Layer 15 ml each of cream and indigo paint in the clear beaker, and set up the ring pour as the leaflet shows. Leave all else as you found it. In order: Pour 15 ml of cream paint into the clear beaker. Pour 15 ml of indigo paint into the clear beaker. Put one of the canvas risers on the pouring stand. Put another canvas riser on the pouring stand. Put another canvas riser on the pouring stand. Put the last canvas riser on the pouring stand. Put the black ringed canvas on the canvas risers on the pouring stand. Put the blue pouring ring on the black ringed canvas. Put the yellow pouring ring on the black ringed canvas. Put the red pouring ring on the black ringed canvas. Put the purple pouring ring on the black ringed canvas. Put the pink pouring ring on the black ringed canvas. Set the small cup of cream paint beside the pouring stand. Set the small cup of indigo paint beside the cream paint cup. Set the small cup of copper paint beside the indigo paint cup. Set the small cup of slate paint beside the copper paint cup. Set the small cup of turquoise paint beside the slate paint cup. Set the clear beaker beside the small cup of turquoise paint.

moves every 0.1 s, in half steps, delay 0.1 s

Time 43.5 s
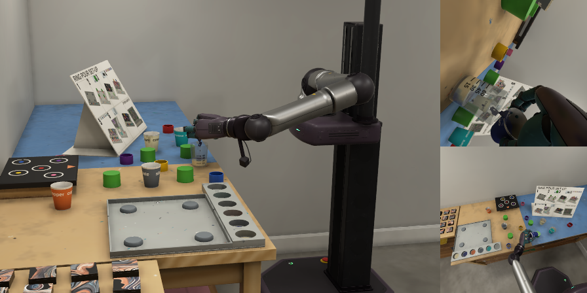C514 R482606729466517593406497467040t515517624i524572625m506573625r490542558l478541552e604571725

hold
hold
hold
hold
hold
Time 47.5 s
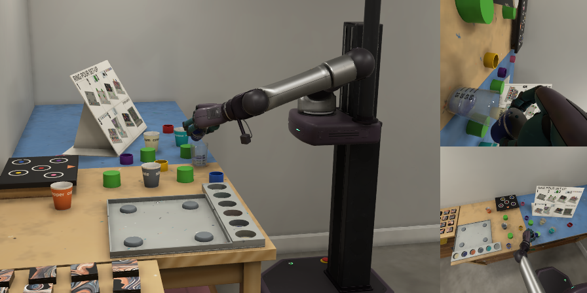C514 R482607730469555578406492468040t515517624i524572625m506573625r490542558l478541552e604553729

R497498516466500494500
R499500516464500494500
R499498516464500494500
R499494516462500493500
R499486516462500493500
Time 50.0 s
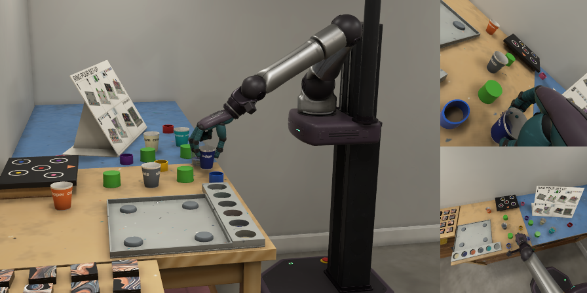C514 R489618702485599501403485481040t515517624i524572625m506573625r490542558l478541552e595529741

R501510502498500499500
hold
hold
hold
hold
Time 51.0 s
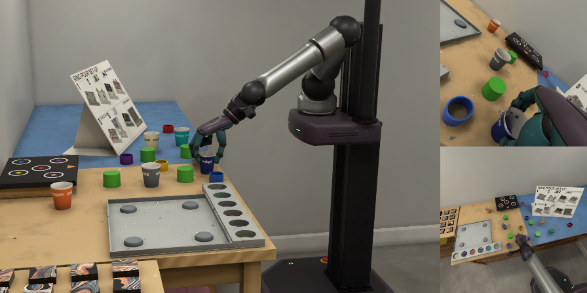C514 R489621701485599499403485481040t515518624i524573625m506573625r490542558l478541552e594530740

hold
hold
hold
hold
hold
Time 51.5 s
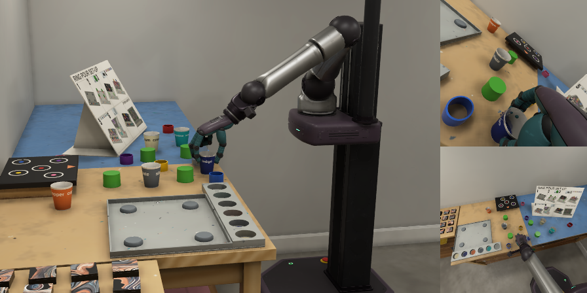C514 R489621701485599499403485481040t515518624i524573625m506573625r490542558l478541552e594530740

hold
hold
hold
hold
hold
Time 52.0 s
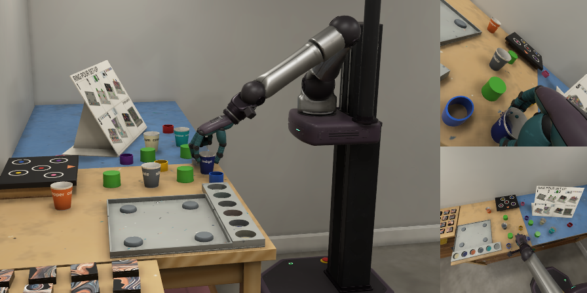C514 R489621701485599499403485481040t515518624i524573625m506573625r490542558l478541552e594530740

hold
hold
hold
hold
hold
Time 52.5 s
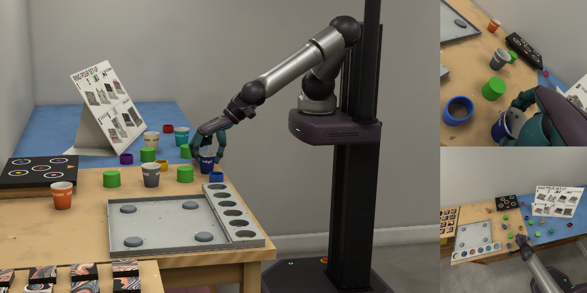C514 R489621701485599499403485481040t515518624i524573625m506573625r490542558l478541552e594530740

hold
hold
hold
hold
hold
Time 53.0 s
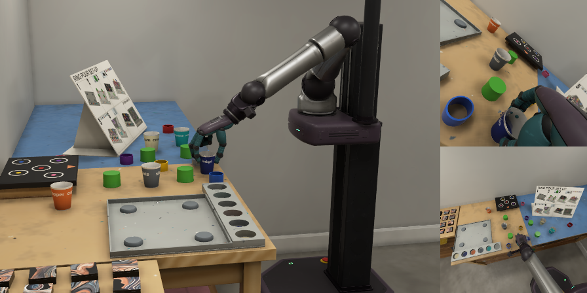C514 R489621701485599499403485481040t515518624i524573625m506573625r490542558l478541552e594530740

hold
hold
hold
hold
hold
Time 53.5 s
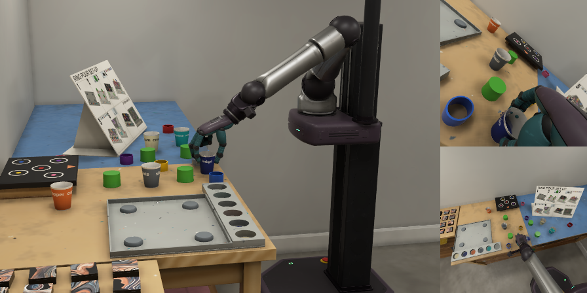C514 R489621701485599499403485481040t515518624i524573625m506573625r490542558l478541552e594530740

hold
hold
hold
hold
hold
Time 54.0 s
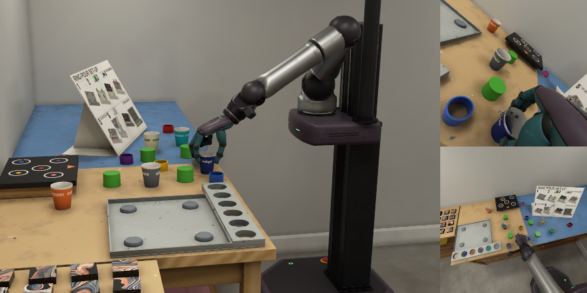C514 R489621701485599499403485481040t515518624i524573625m506573625r490542558l478541552e594530740

hold
hold
hold
Rt502507499m500497500
hold
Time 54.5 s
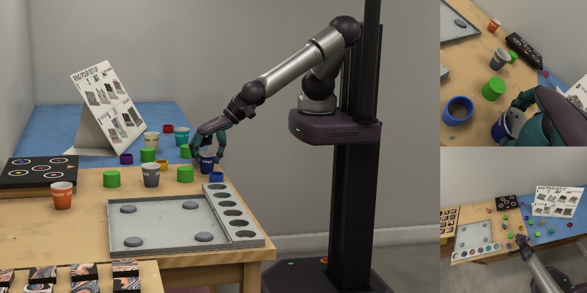C514 R489621701485599499403485481040t515518624i524573625m506573625r490542558l478541552e594530740

hold
hold
Rt500503499i500498499m500498499
Rr500500501l500500501
Ri500498500
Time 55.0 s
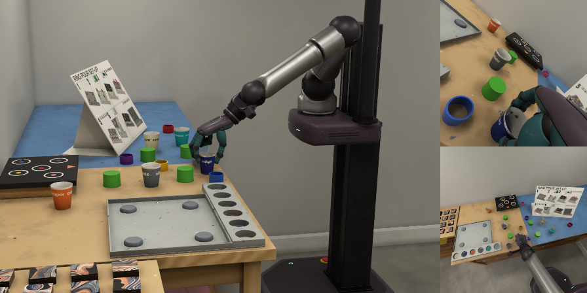C514 R490621701485599499403486481040t516518624i524573625m506573626r490542558l478541552e594530740

Rt500506499i500497500m500497499
Rt500507500
Ri499496500m500496500
Rr500501499l501500499
hold
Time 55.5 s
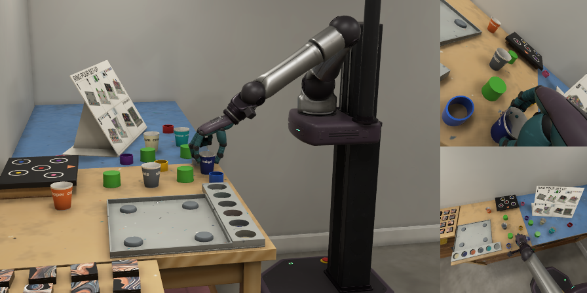C514 R489621701485599499403485481040t516517624i524573625m506573625r490542559l478541553e594530740

Rt499505499i500498499m500497499
Rr499500500l500500501
Rr499499501
Ri500498500r500499501
Rt500506499
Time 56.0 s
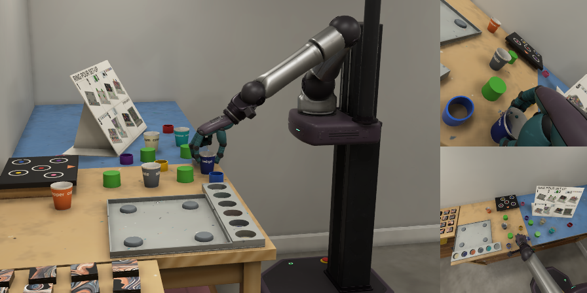C514 R490621701485599499403486481041t515517624i524573625m506573626r490542558l478541553e594530740

Rt501507499i500497500
Rm500496499r500501499
Rl500500499
hold
Rr500500499
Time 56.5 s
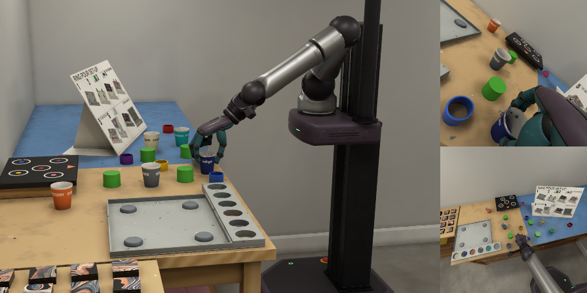C514 R489621701485599499403486481040t516518624i524573625m507573626r490542558l478541553e594530740

hold
hold
hold
hold
hold
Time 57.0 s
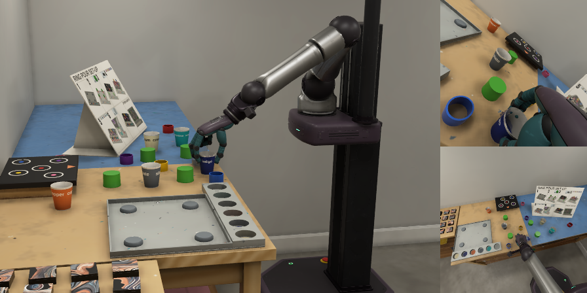C514 R489621701485599499403485481040t516518624i524573625m507573626r490542558l478541552e594530740

hold
hold
hold
hold
hold
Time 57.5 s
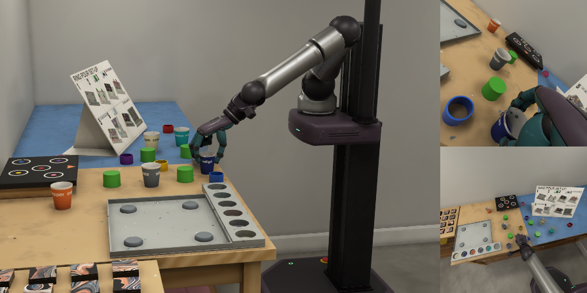C514 R489621701485599499403485481040t516518624i524573625m507573626r490542558l478541552e594530740

hold
hold
hold
hold
hold
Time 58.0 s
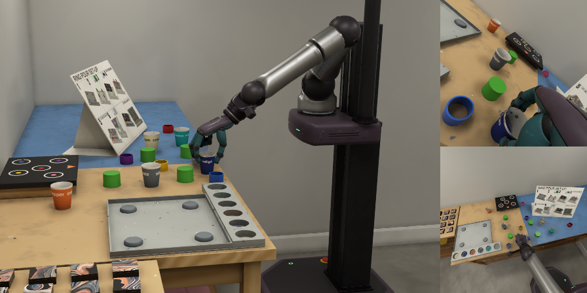C514 R489621701485599499403485481040t516518624i524573625m507573626r490542558l478541552e594530740

hold
hold
hold
hold
hold
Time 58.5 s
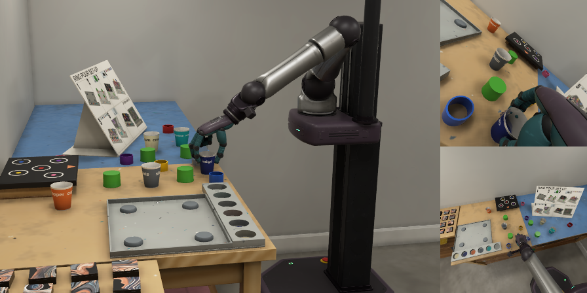C514 R489621701485599499403485481040t516518624i524573625m507573626r490542558l478541552e594530740

hold
hold
hold
hold
R501496502t500505500m500497499
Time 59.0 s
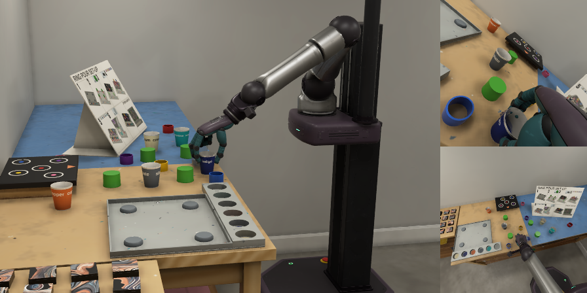C514 R489621701485599499403485481040t516518624i524573625m507573626r490542558l478541552e594530740

Rt500502500i500499500m500499500
Rt500499500i500501500m500501500
Rt500497500i500504500m500504500
Rt500495500i500506500m500505500
R501494502t500484500i500517500m500517500r500498503l501499502
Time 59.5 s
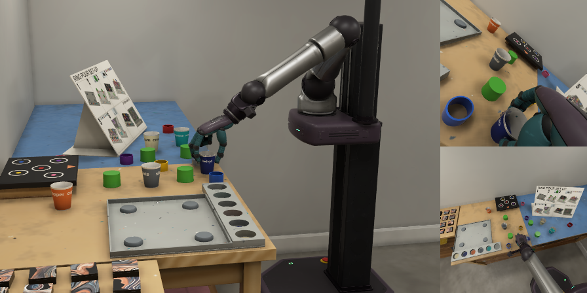C514 R489621701485599499403485481044t515516624i524574625m507575626r490542558l478541552e594529740

R499476502t500485500i500518500m500518500r500497504l501498503
R499454502501498498500r500499506l501499505
R496424499501490496500
R493404494500484492500r500501503l500500503
R487406488501482490500r500500502
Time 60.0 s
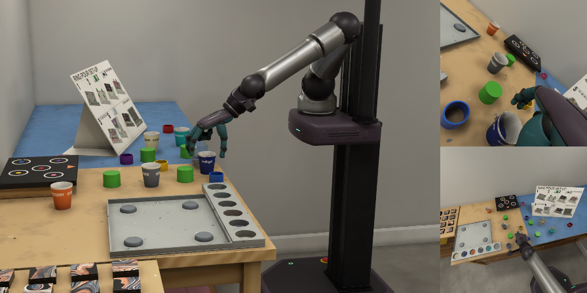C514 R489614701486599499403487480079t515499624i524594626m507594626r490540564l479539557e594526743

R481426480501484490500l500500502
R472466469502484492500l500500501
R464504458502484492500r500500501
R453536447501482490500
R445552438501480490500
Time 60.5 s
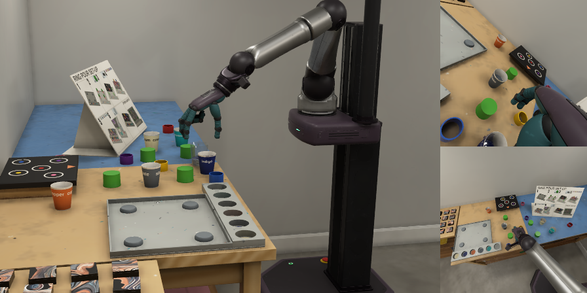C514 R485602696493600499406493467080t515499624i524594626m507595626r490540566l479539559e583518750

R448550443501482490500
R459540455500486492500
R476522474
R491510489499496498500
hold
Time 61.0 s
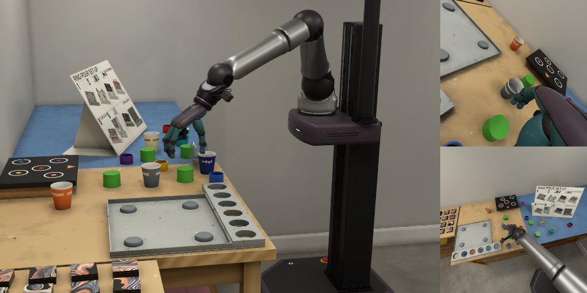C514 R475611685500600501410501456080t515499624i524594626m507595626r490540566l479539560e566526746

hold
hold
R501518502t500506500i500495500m500495500
R501538502499500502500i500490500m500490500e501520484
R501556502t500506500i500496500m500495500
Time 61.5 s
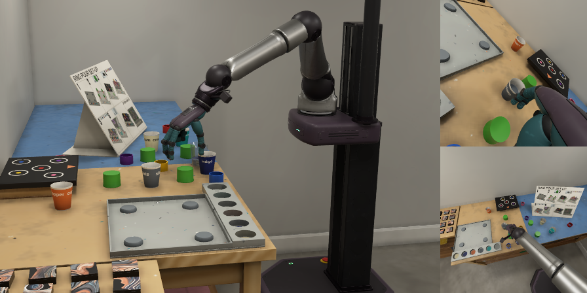C514 R475612684501600500410501456078t515500624i524593626m507593626r490540566l479539560e565527746

R502560501t500505500i500496500m500495500
R502550501498500501500t500502500i499500500m500499500
R501540502t500505500i499496500m500497499r500500499l500500499
Rt499503500i500498500m500498500r499500500l501500500
R501510502t500505500i500498500m500497500r500500499
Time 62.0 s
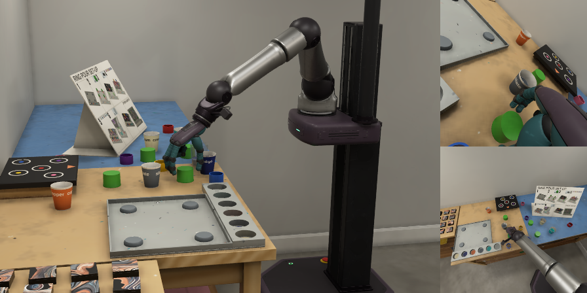C514 R475624684500600499410500456063t516508624i523586626m507585625r490540566l478539559e564531742

Rt499500500m500499500r500500501l500500501
Rt500499500
Rm500501500
Rt500505500i500496500m500495500
hold
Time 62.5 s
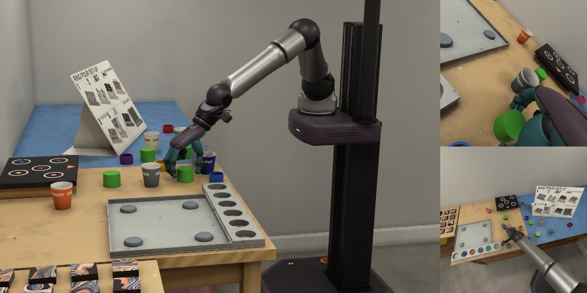C514 R475626684500600499410500456058t515510624i524584626m507583625r490540567l479539560e564532742

Rt500505500i500495500m500495500
Rt500504500i500495500m500495500
Rt500504500i500495500m500495500
Rt500504500i500495500m500495500
Rt500499500i500494500m500501500
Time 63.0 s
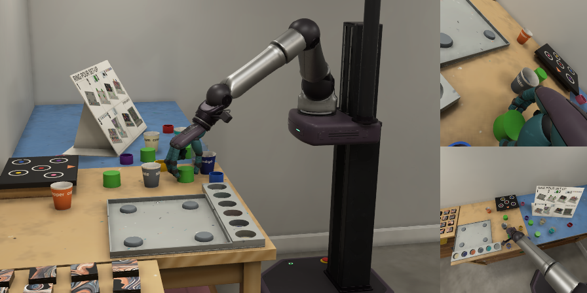C514 R475626684500600499410499456045t515516624i523576626m507576626r490540567l478539560e564532742

Rt500501500i500499500m500499500r500500499
Rt500507499i500498499m500496499l500500499
Rt501514498i500496499m500493498r500500497l501500497
R501494502t501516498i499494499m500493498r500500497
R502472501r500500497l501501497
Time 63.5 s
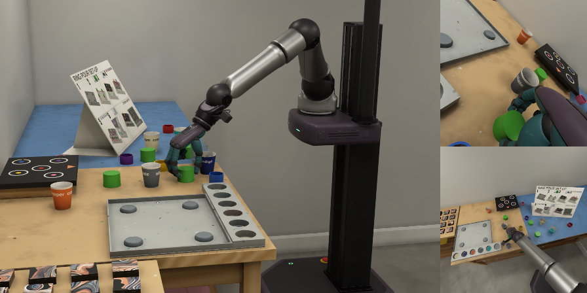C514 R475625684500600499410500456043t515516624i524574625m507575625r490540565l479539559e564532742

R502448494502496501500t501515498i499492499m499492498r500500497l501500497
R501424477502484501500r500500497l500500498
R501418454502470501500r500500497l500500498
R499422425500460500500
R499434404500456500500r500501497l500501498
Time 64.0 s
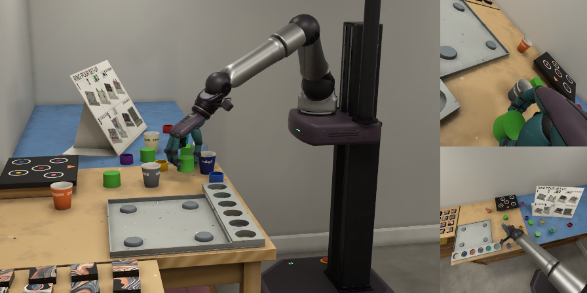C514 R475615680500600500414500449042t515517624i524574626m506575625r490540560l479539555e563528745

R499446399500458500500
R498458414498464499500
R499472446498476499500r499501498l500501498
hold
hold
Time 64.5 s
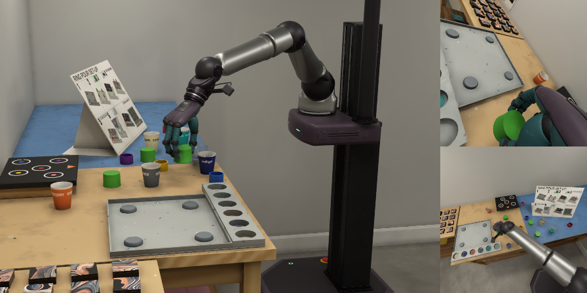C514 R474604661500600501432500427042t515517624i524574626m506575625r490541557l478541552e552535745

Rr500502499
hold
hold
B503505500
B507514500
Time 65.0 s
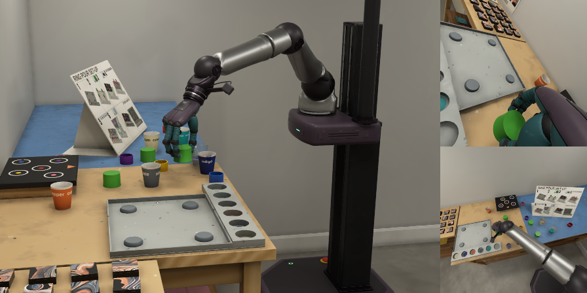C514 R474604660500600500433500426042t515517624i524574626m506575625r490543556l478541551e552535745

B512525501
B517534501
R502498501 B522543501
B526550501
B529556501
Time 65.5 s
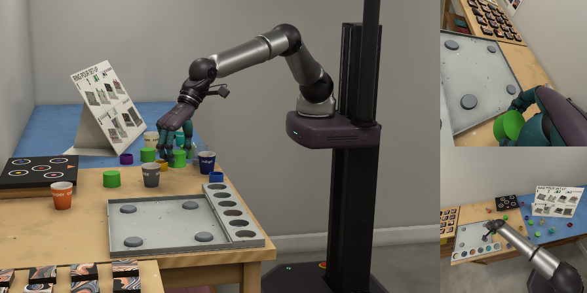C514 R470604646500600500433500426042t515517624i524574626m506575625r490543556l478541551e547536730

B530559501
B531562501
B531562502
B531561502
B530558502
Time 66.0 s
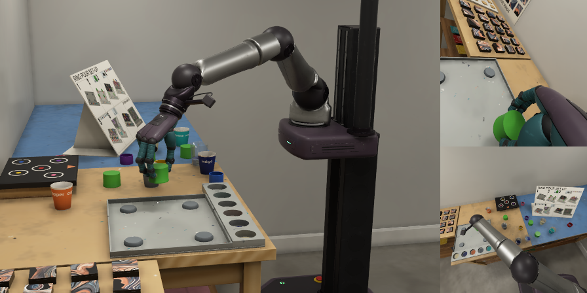C514 R461604612500600500434500425042t515517624i524574626m506575625r490543556l478541551e538535697

B527554501
Rt500515497 B524547501
B520539501
B515530501
B510520500
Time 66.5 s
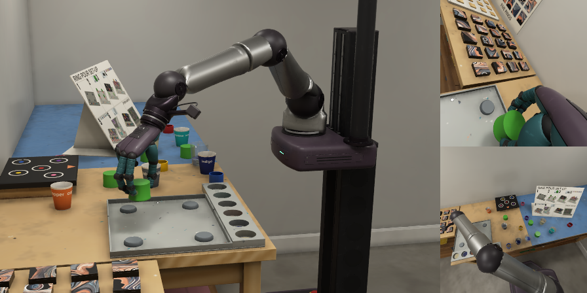C514 R454604582500600500434500425042t515517624i524574626m506575625r490543556l478541551e530535669

B505510500
hold
hold
hold
hold
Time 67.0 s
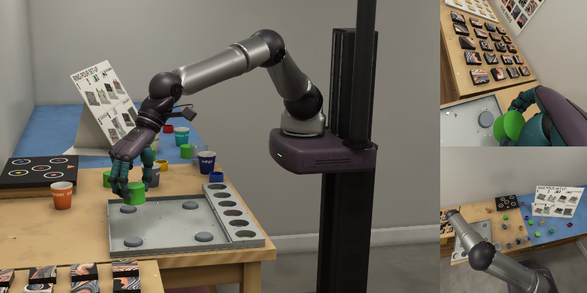C514 R452603577500600500434500425042t515517624i524574626m506575625r490543556l478541551e529535663

hold
hold
R502510486500498500500
R503524471500494500500
R502540459500488500500
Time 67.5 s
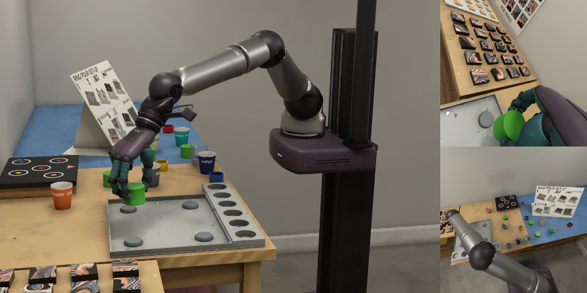C514 R452604576500600500434500425042t514517624i524573626m506575625r490543556l478541551e529536662

R502544461498484499500
R503544471498482499500
R503540484498486499500
R501526496
R502512501500496500500
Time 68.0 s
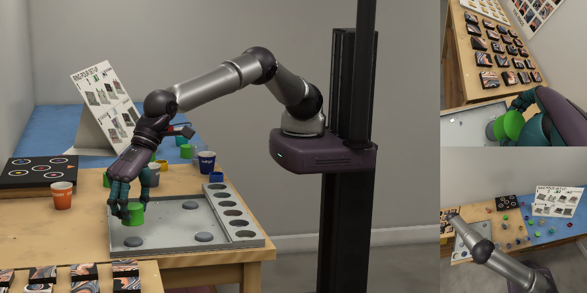C514 R452613569500600500443500418042t514517624i524573626m506575625r490543556l478541551e523546659

R501500503
hold
hold
R501510503497500501500
R502522501
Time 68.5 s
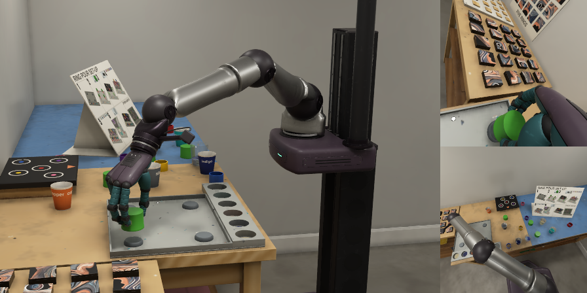C514 R452615568500600500444501417042t514517624i524573626m506575625r490543556l478541551e522547659

R502532501496500501500
R502534501496500499500
R501532503
R501528504498500499500
R501520503
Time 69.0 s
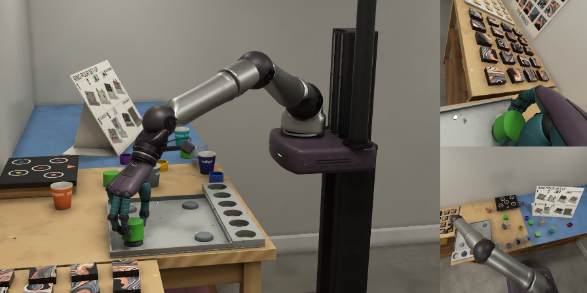C514 R452622568501600498444499417042t514517624i524573626m506575625r490543556l478541551e521549659

R501514503
R501508503
hold
hold
Rt501508499i499496499m500496499
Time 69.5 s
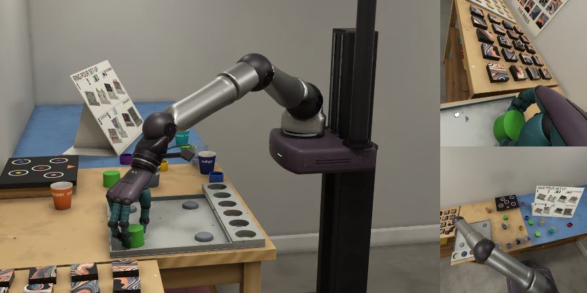C514 R452625568500600498444498417042t514517624i524573626m506575625r490543556l478541551e521550658

R501500503t500500501i500499500m500499500
Rt500498500i500502500m500502500
R503494505t500496500i500504500m500504500
R500474515t500491500i500513500m500511500r500499502l500499501
R495446530498498499500t500484500i500518500m500517500r500496503l501497503
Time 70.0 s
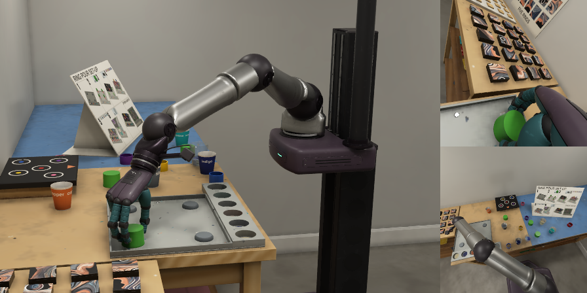C514 R452625568500600498444499417047t514514624i523576626m506577625r490543556l478541551e521550658

R482428566497494495500t500488500r500499505l501498505
R472426604496492492500r500499503
R462438637497490491500t501499500r500501505
R461452653497488491500l500500502e465416600
R459466659497488489500
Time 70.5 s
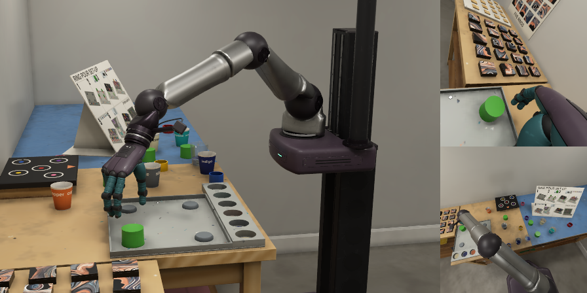C514 R448612583504600496447499415079t515500625i524593626m506594625r490541561l479539556e518534670

R456476662497488489500r500500502l500500502
R455484664495488488500
R455490664495488490500l501500502
R455496664495488490500r500499501
R455502664497488489500e461494586
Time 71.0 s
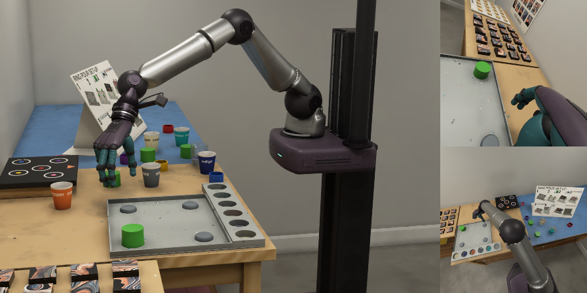C514 R438607618512599494455500411078t515500625i524594626m506594625r490541565l479539559e509522694

R455508664497488489500e461506580
R456514662497488489500e458514575
R457518660495488490500e456524574
R457518652497490491500
R465516627497492491500
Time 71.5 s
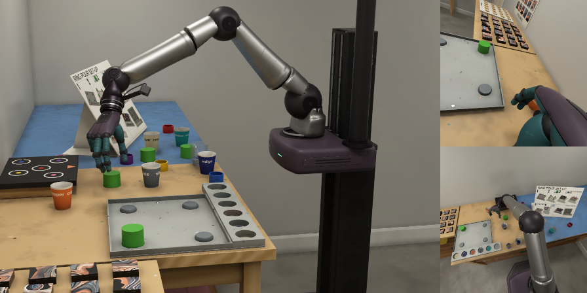C514 R429609653520598492463500407078t515500625i524594626m506594625r490540566l479539559e501523712

R475510595498494493500
R487506557
hold
hold
hold
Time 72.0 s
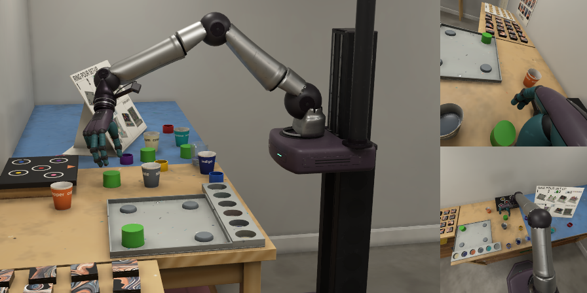C514 R423612672524597491467500406078t515500625i524594626m506594625r490540566l479539559e496527721

hold
hold
R501518503500498500500t500510500i500490500m500495500
R501538503
R501556503t500503500i500496500m500495500
